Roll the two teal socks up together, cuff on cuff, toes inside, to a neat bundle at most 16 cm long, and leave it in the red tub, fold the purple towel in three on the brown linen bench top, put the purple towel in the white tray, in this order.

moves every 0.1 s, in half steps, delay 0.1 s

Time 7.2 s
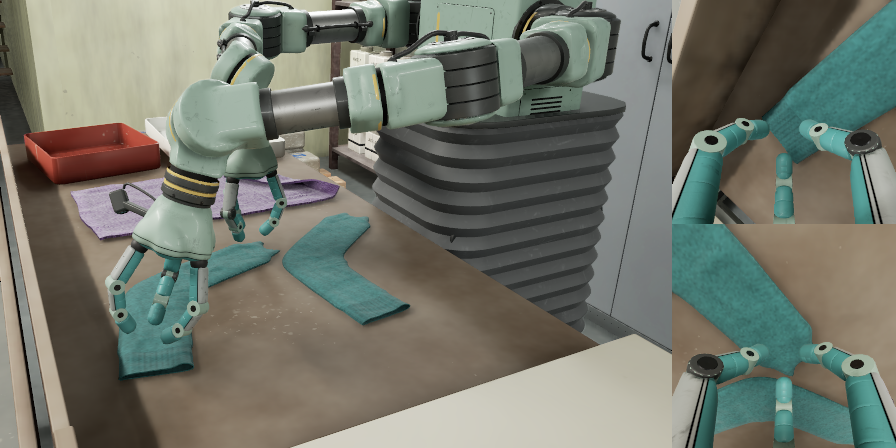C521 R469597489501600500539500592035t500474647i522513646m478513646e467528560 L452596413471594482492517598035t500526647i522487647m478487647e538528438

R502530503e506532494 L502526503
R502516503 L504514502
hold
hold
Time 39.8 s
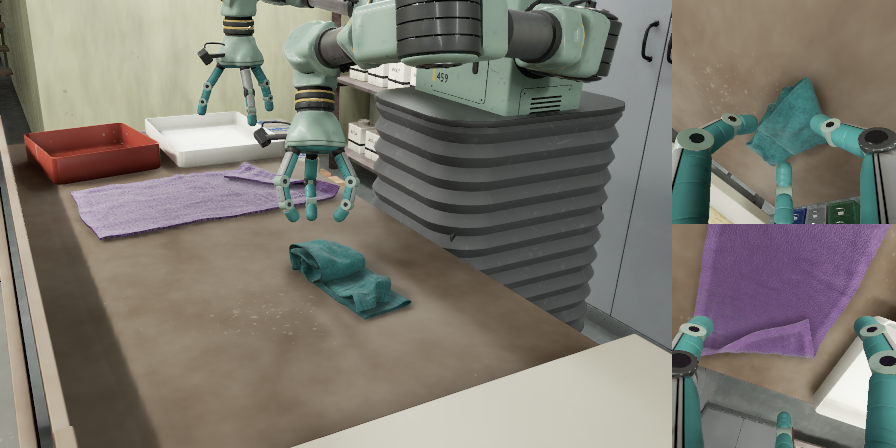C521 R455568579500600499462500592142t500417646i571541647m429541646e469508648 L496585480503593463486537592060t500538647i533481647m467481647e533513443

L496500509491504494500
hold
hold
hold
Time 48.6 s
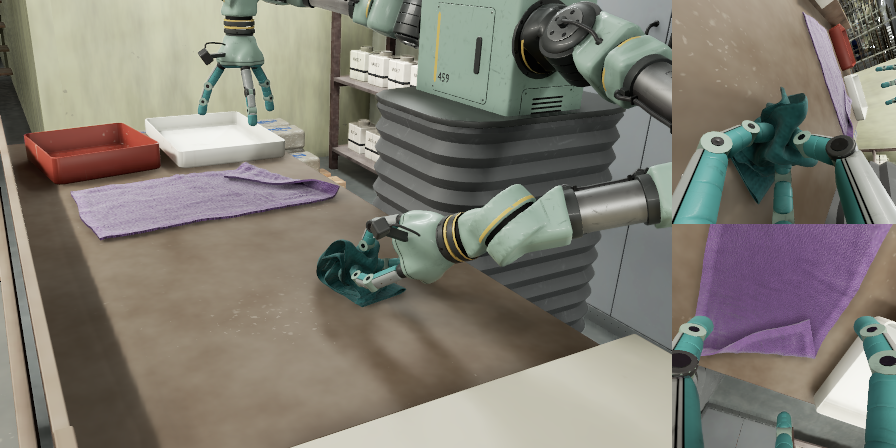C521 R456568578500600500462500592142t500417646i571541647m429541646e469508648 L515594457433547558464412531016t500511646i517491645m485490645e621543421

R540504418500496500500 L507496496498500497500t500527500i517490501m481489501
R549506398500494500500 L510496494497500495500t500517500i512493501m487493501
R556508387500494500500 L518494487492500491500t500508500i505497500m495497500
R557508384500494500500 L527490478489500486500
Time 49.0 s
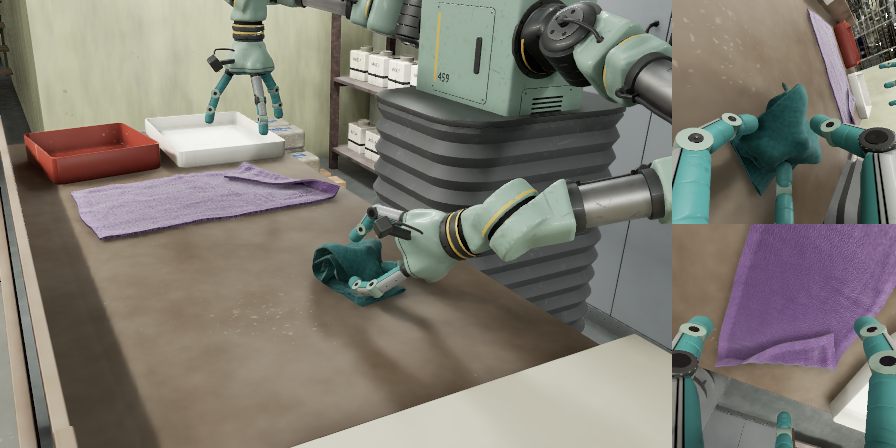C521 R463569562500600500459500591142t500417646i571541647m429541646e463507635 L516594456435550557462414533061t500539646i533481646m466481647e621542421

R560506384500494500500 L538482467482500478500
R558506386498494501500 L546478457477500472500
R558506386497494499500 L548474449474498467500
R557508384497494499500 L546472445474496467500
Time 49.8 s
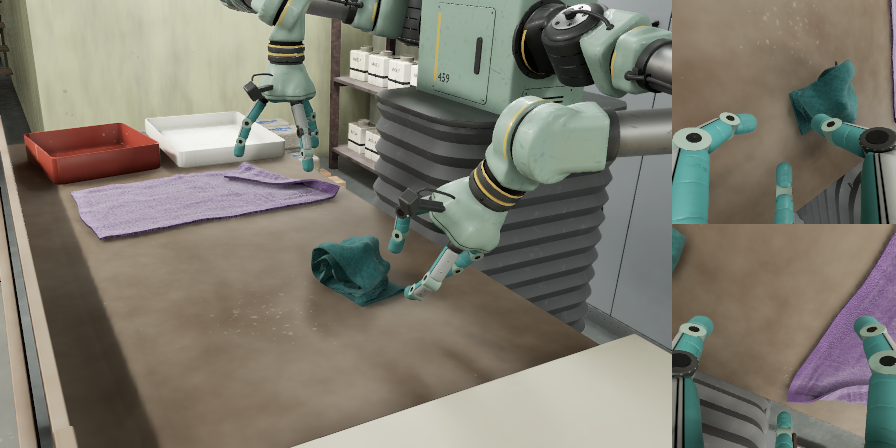C521 R484573519500600501452499588142t500417646i571541647m429541646e459508587 L532587437459584536433445551062t500539647i534480646m466481647e626530421

R558506386497494499500 L539468442473494465500
R558508386497494499500 L538468443474494467500
R556508387498494501500 L539470445474494467500
R556508387498494501500 L538472448474494467500
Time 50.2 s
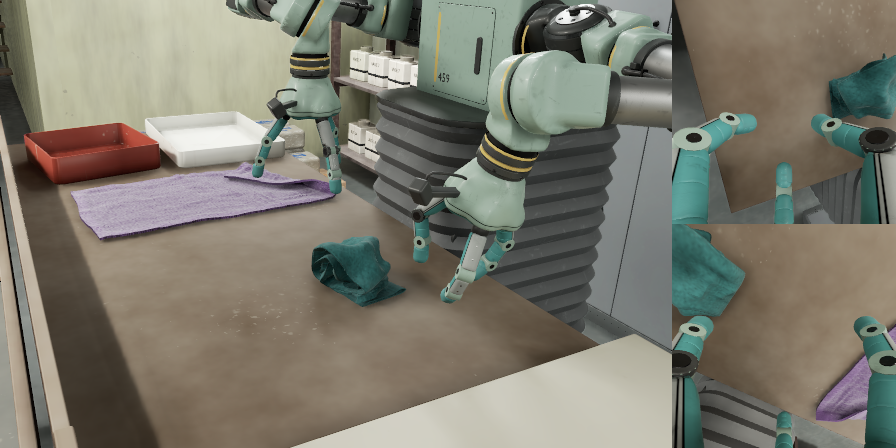C521 R495575497501600501449500586142t500417646i571541647m429541646e466509564 L539582425477595520422470555062t500539647i534480646m466481647e624529420

R554506388498494501500 L536474452474494469500
R554506390 L532476456477494474500
R550504403498496501500 L525480468482496478500
R544504416498496501500 L518486477488496484500
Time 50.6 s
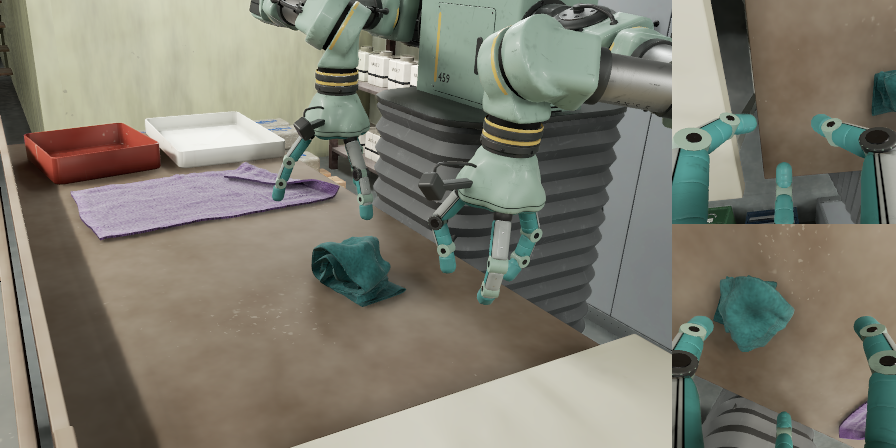C521 R505576475500600501446499584142t500417646i571541647m429541646e479511544 L546578415495600504417493555062t500539647i534480646m466481647e619528419

R533502436498496501500 L511490488492498491500
R525502453
R515500474497498499500
hold
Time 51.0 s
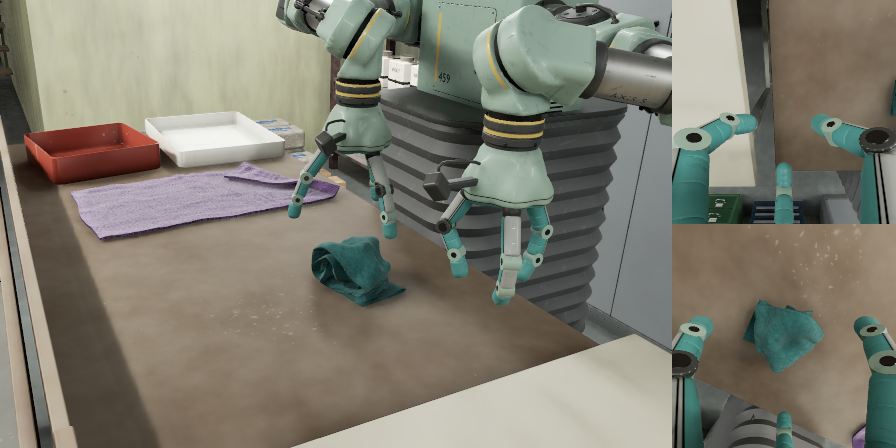C521 R511577463500600501445499583142t500417646i571541647m429541646e491512532 L548577412500600500416500554062t500539647i534480646m466481647e617528418

hold
hold
hold
hold
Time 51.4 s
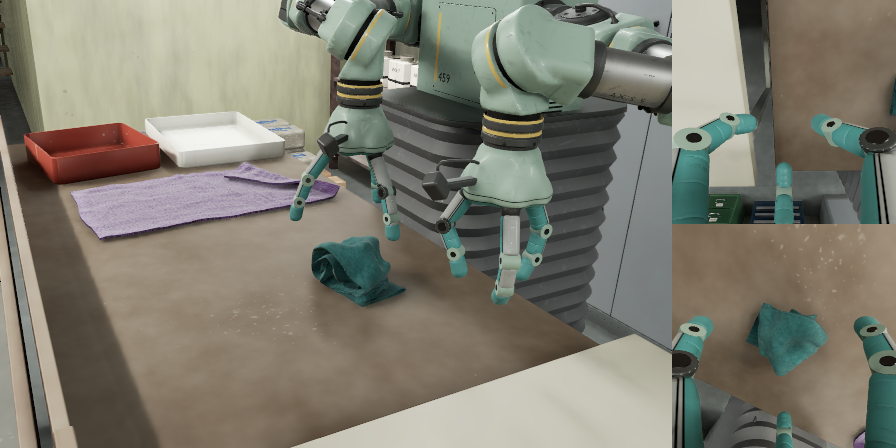C521 R511577462500600500444500583142t500417646i571541647m429541646e493512531 L548577412500600500416500554062t500539647i534480646m466481647e617528418

hold
R500496504
R500496507
hold
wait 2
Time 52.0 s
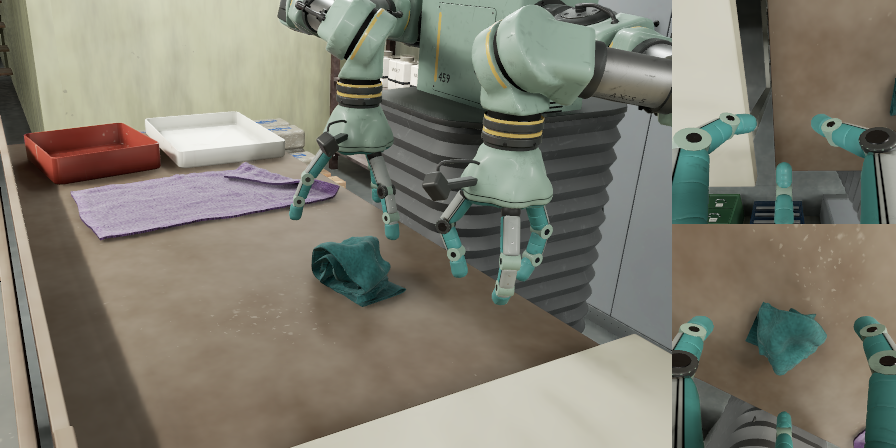C521 R511577463500600500444500583142t500417646i571541647m429541646e492512531 L548577412500600500416500554062t500539647i534480646m466481647e617528418

R505522508
R507548515
R509576518e492560498
R508588516e494566499
R507588512e503566493
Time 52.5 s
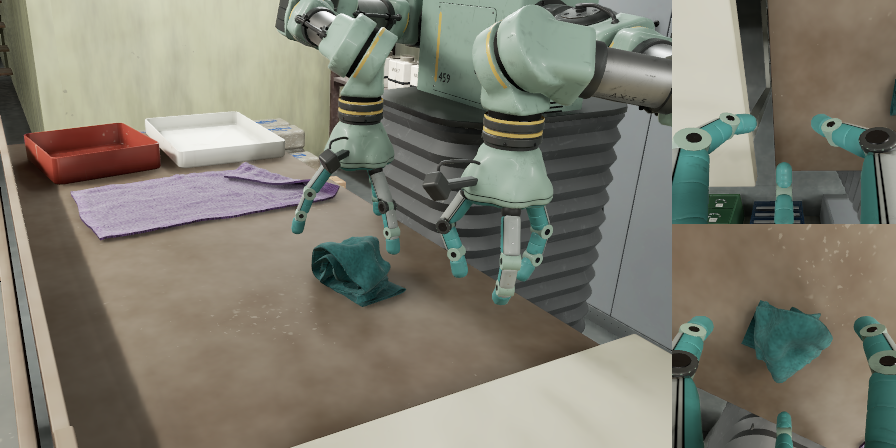C521 R511585464500600500444500583142t500417646i571541647m429541646e491517532 L548577412500600500416500554062t500539647i534480646m466481647e617528418

R504580507501500502500e508562495
R502562503e512548493
R502548503500500500500
R499524503
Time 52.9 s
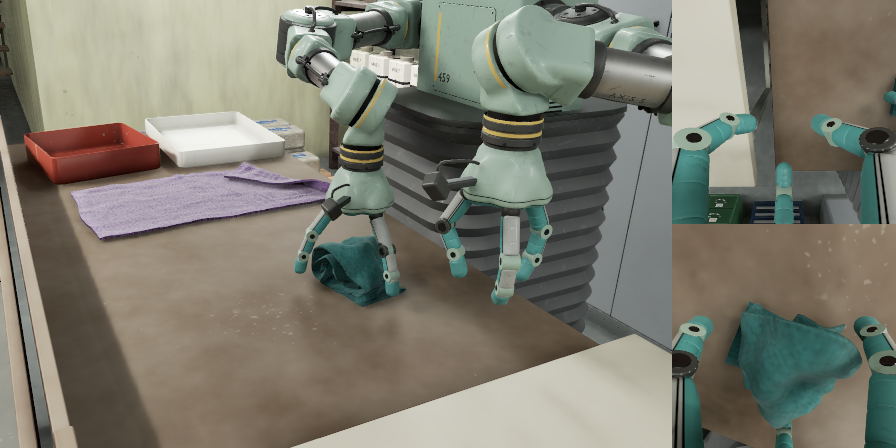C521 R512601465500600501444499583142t500417646i571541647m429541646e491529531 L548577412500600500416500554062t500539647i534480646m466481647e617528418

hold
hold
hold
hold
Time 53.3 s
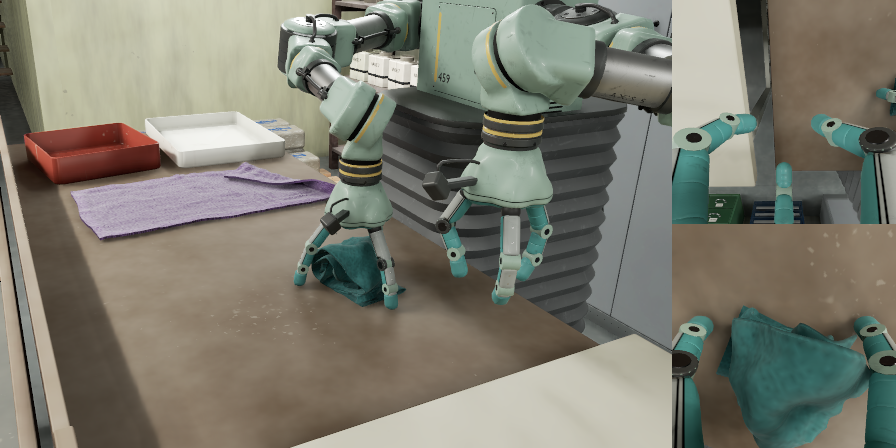C521 R512604465500600500444500583142t500417646i571541647m429541646e491531531 L548577412500600500416500554062t500539647i534480646m466481647e617528418

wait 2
Rt500509500i493496500m508496500
Rt500513500i490494500m511494500
Rt500512500i491495500m510494500
Rt500508500i491495499m509494500
Rt500506500i491495500m510494500
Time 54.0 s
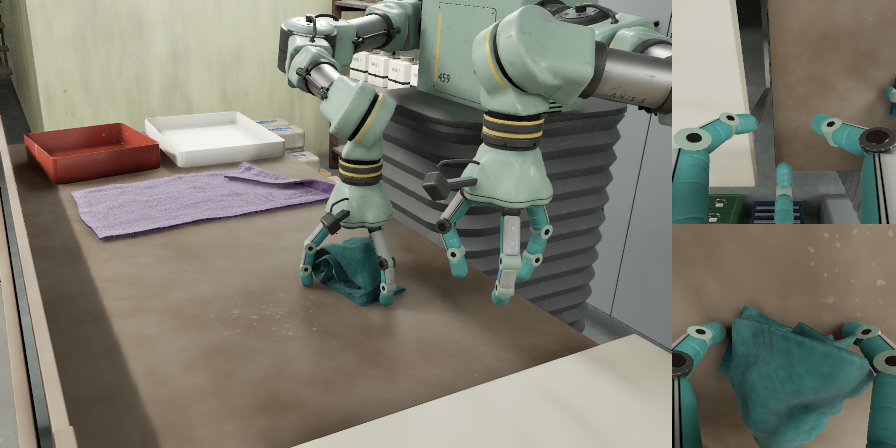C521 R512604465500600500444500583122t500431647i561535647m441534647e491531531 L548577412500600500416500554062t500539647i534480646m466481647e617528418

Rt500505500i491495500m510494500
Rt500505500i490494500m510494500
R502498503t500507500i490494500m510494500
Rt500508500i490494500m510494500
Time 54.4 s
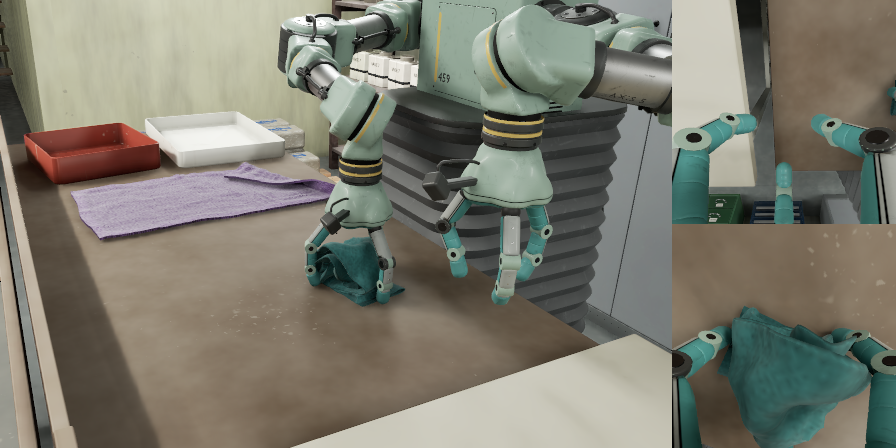C521 R512604465500600500444500583100t500438647i549529647m452527647e491531531 L548577412500600500416500554062t500539647i534480646m466481647e617528418

Rt500509500i490494500m510494500
Rt500508500i490494500m510494500
Rt500508500i490494500m504498500
Rt500508500i496498500m505497500
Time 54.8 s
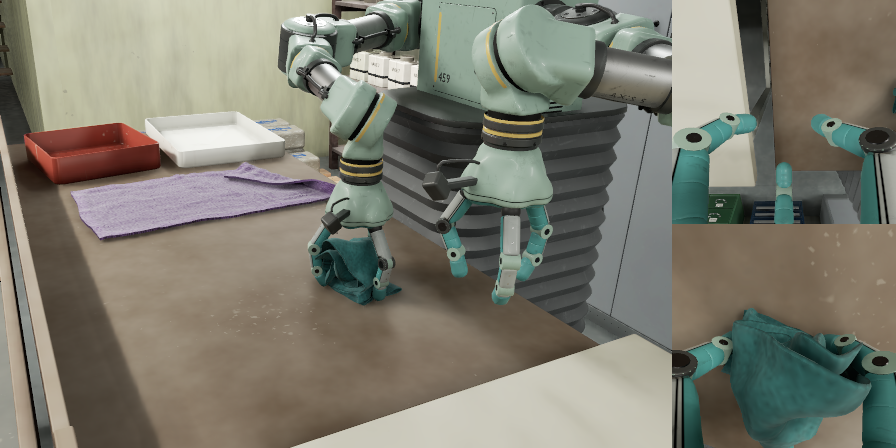C521 R512604465500600500444500583077t500448647i539522647m463521647e491531531 L548577412500600500416500554062t500539647i534480646m466481647e617528418

Rt500511500i495497500
Rt500502499i496498499m504498499
Rt500505499i489494498m510494498
Rt500509498i484491496m516491496
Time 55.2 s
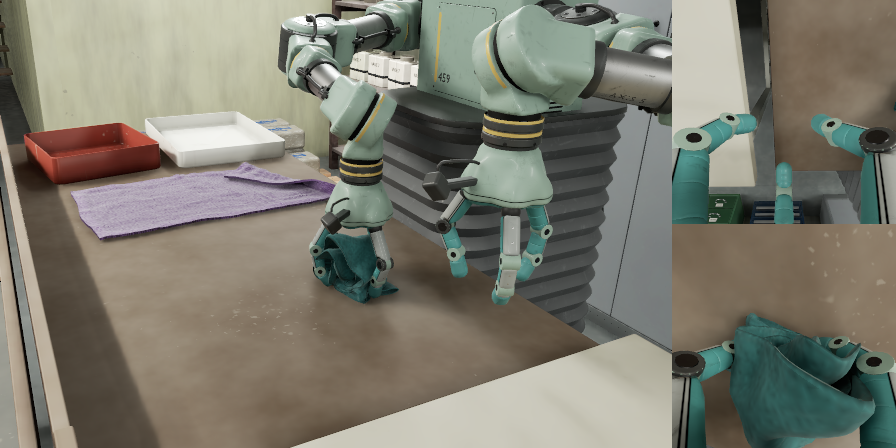C521 R512604465500600500444500583065t500456646i534520646m466519646e491531531 L548577412500600500416500554062t500539647i534480646m466481647e617528418

Rt500511498i484491496m515491496
Rt500511498i488493496m512493496
Rt500506499i494497499m505497499
Rt500502500i499499501m501500501
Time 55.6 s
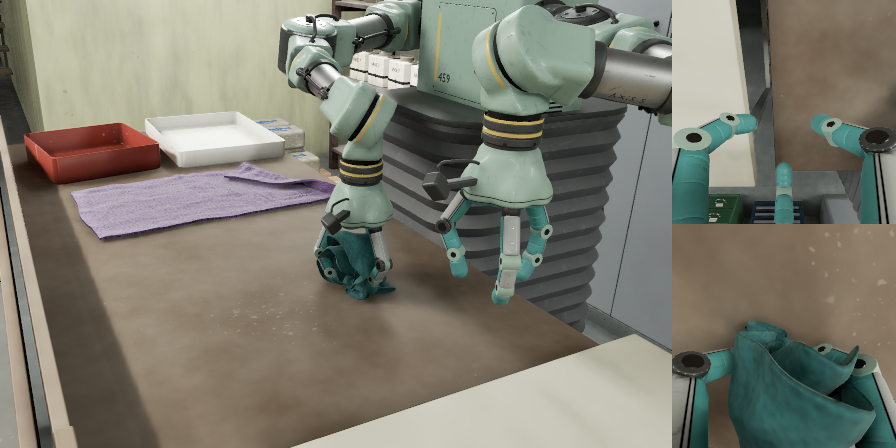C521 R512604465500600500444500583034t500468644i518510643m481510643e491531531 L548577412500600500416500554062t500539647i534480646m466481647e617528418

Rt500500501i501501502m499501502
Rt500499501i502501502m499501502
Rt500499501m498501501
Rt500499501i501501501m499501501
Ri501501501m499501501
R500486504m499501501 Lt500495500i496502500m504502500
R500464504501500502500i501501501
R500432504500500504500 Lt500495500i496502500m504502500
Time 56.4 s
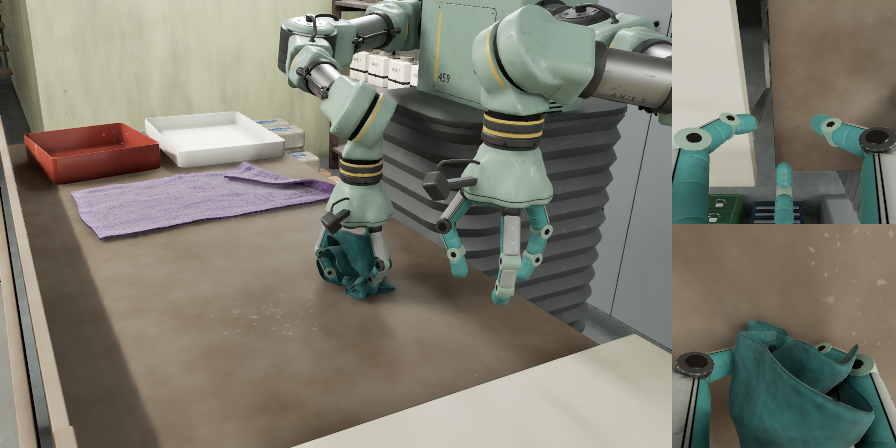C521 R512604465500600500444500583039t500467646i521512646m478512646e491530531 L548577412500600500416500554061t500538647i533481646m467481647e617528418

R497400507499498506500 Lt500495500i496502500m504502500
R485386521500498507500 Lt500496500i496502500m504502500
R465390541500498507500 Li496502500
R443414564501498509500 Lt500497499i497502499m504502499
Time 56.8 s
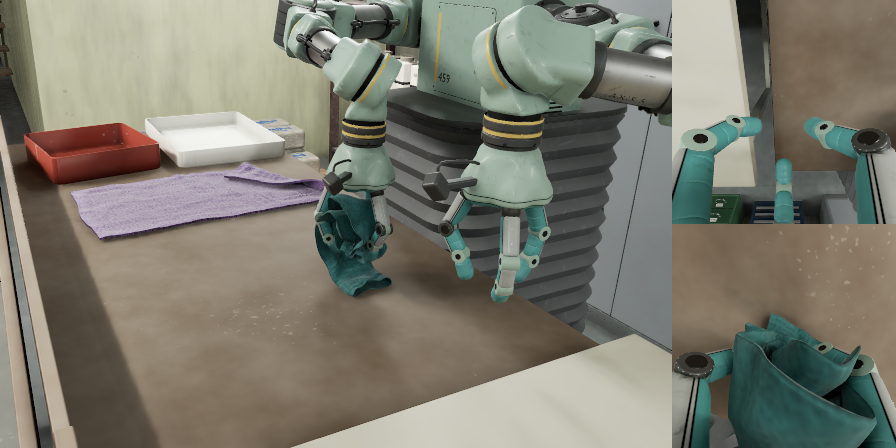C521 R511588466497600500444498583040t500467646i522512646m478512646e490519533 L548577412500600500416500554048t500531647i528483646m472484646e617528418

R425444583501498509500 Lt500499500i499501500m501501500
R415472594e431474581 Lt500497499i497502499m504502499
R409488600502500506500e429492590 Lt500501501i500500501m500500501
R409494600502500506500e435494593
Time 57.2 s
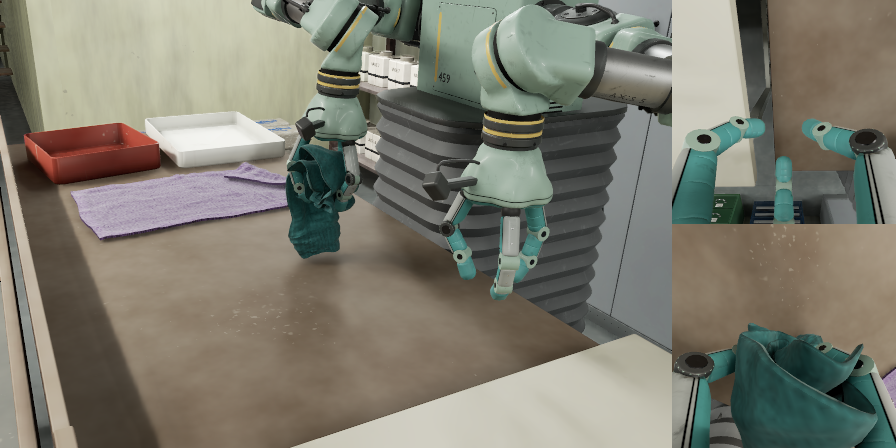C521 R498576480491600500443495582040t500467646i522512646m478512646e478508545 L548577412500600500416500554042t500529646i526485646m475485646e617528418

R411496599501500509500
R410496597500498507500 Lm499500500
R411496599502498506500
R409496600502498506500
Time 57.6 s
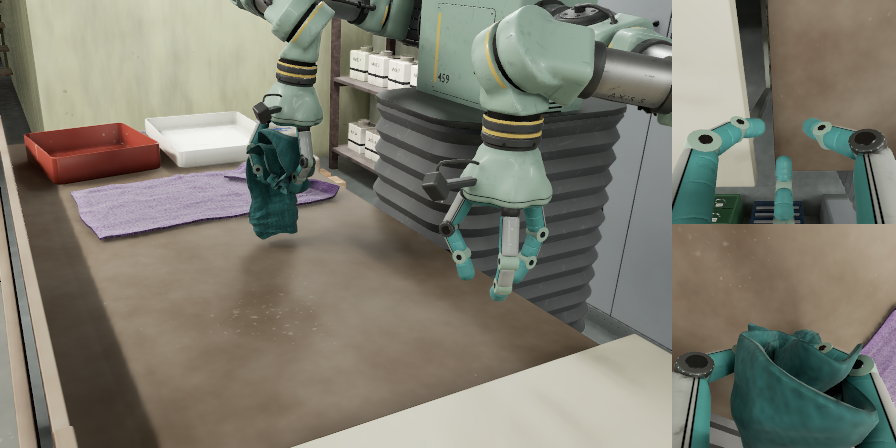C521 R481576497487599500443492582040t500467646i522512646m478512646e467506564 L548577412500600500416500554044t500530647i526485647m474485647e618528418

R409496600502500506500
R411496599502500506500
R411496599501498509500
R410496597501498509500
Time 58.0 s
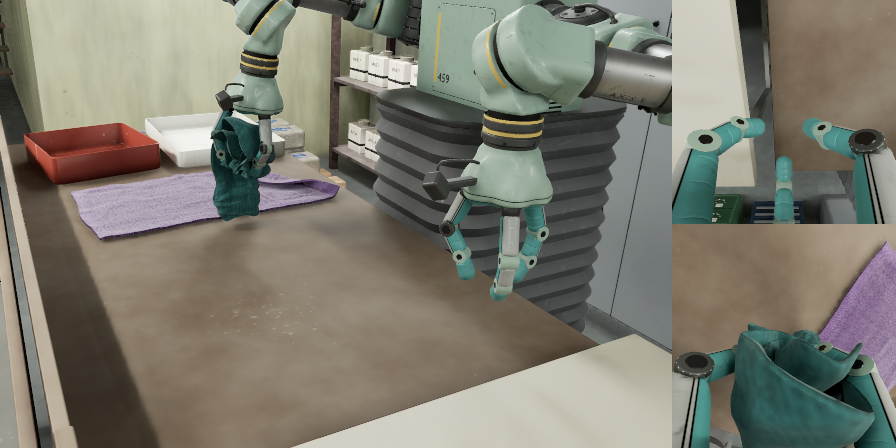C521 R464576516484599501443490581040t500467646i522512646m478512646e460504583 L548577412500600500416500554044t500530647i526485647m474485647e618528418

R409496600
R408496598502500506500
R411496599500500507500
R411496599501498509500
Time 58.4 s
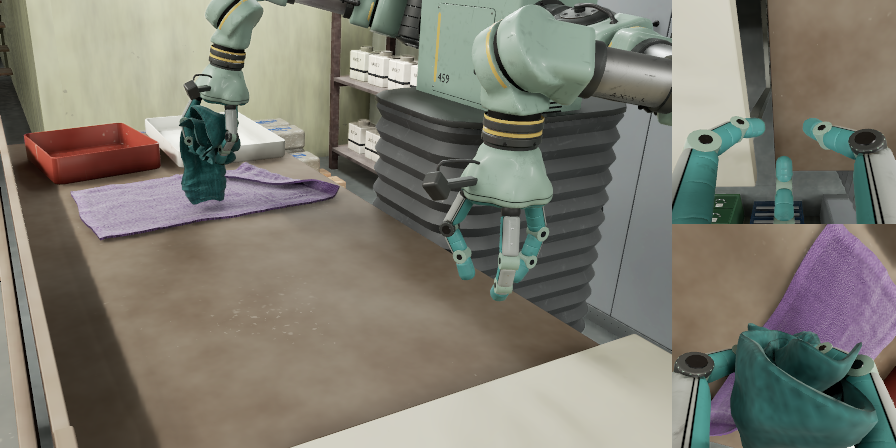C521 R447575533479598501442487581040t500467646i522512646m478512646e458503602 L548577412500600500416500554044t500530647i526485647m474485647e618528418

R410494597501498509500
R408496598503498508500 L497498518500504500500
R411496599502500506500 L492500543500514500500
R409496600500500507500 L484502569500524500500
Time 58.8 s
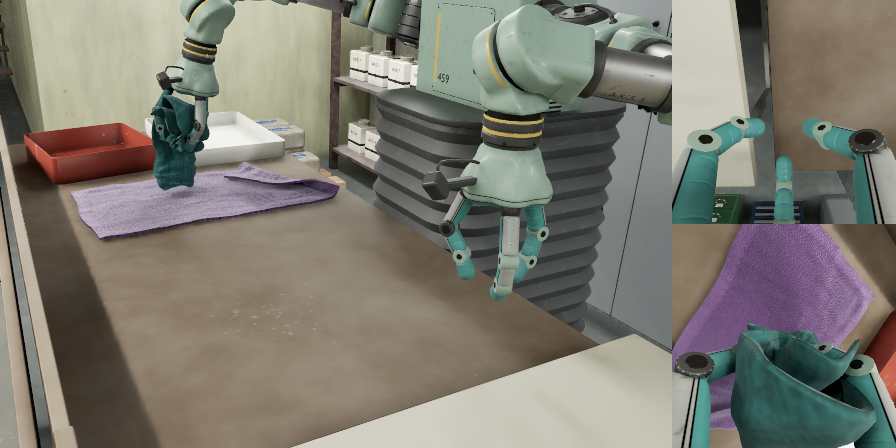C521 R429575551474597501442484580040t500467646i522512646m478512646e459504618 L548577413500600500416500554044t500530647i526485647m474485647e618528418

R409496600500500507500 L481502586500530500500
R409496600501498509500 L480502593500532500500
R411496599501498509500 L479502594500534500500
R410496597 L479502594500534500500
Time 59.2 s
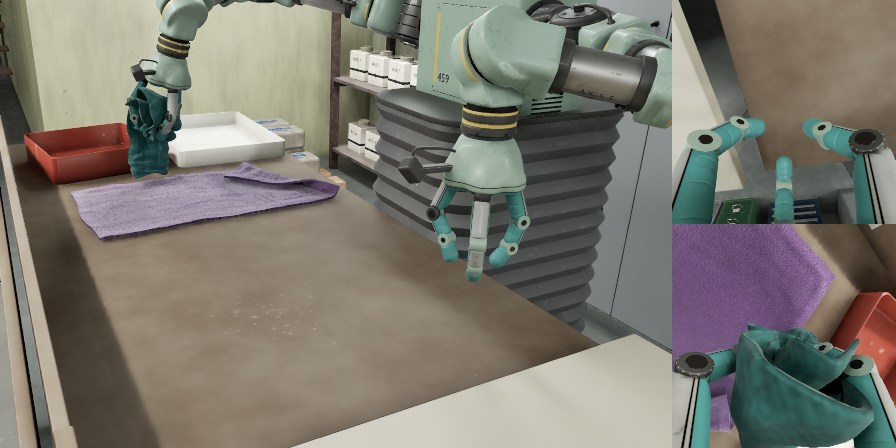C521 R412575569471596501442481580040t500467646i522512646m478512646e462506630 L544577427500600500427500568044t500530647i526485647m474485647e613529417

R410496597502500506500 L479502594500534500500
R410496597501498509500 L480504595502534499500
R413496598501498509500 L479504594502532499500
R413502598501498509500 L481504594502532499500
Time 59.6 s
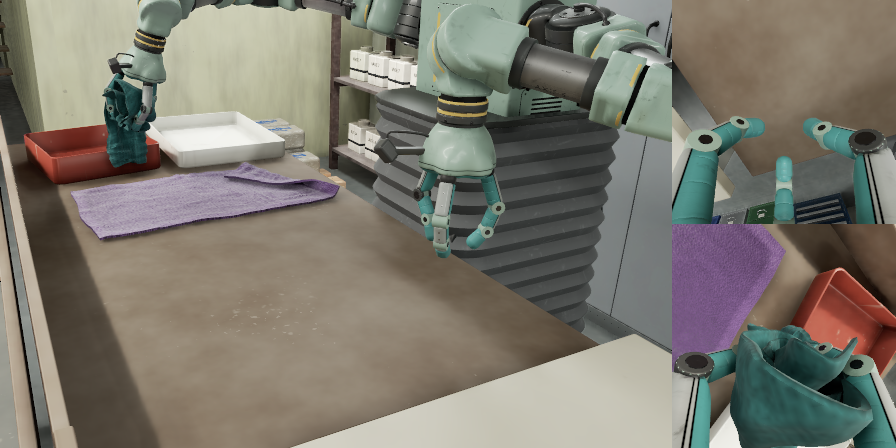C521 R395575587467594501443479579040t500467646i522512646m478512646e463509637 L540578444500600499443501582044t500530647i526485647m474485647e603532416

R412514593501500509500 L480502593500534500500
R422540582 L480504593500534500500
R435570562502500506500 L480504588500532500500
R456590542 L482502580503528501500
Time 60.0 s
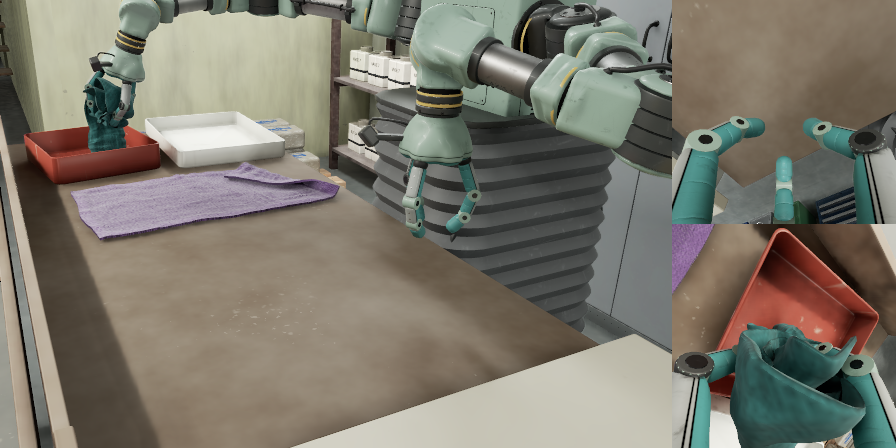C521 R378578604462593501443476579040t500467646i522512646m478512646e462514636 L536579462501600499462501593044t500530647i526485647m474485647e587535417

R473596522 L487500565503522501500
R488582507 L494500544502516499500
R497564499 L499500522500508500500
R502540499
